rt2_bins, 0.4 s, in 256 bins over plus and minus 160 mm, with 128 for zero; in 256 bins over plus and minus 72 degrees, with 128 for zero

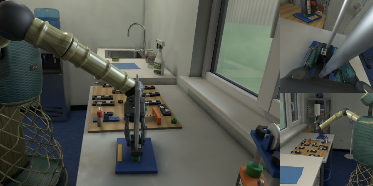R 900 -341 74, 30 -80 -53, -94 -35 0, 40. Base. Camera 1065 -971 494, -23 91 -35, 97 26 4

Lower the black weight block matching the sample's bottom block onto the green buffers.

0 128 128 125 128 128 128 191 128 128 128
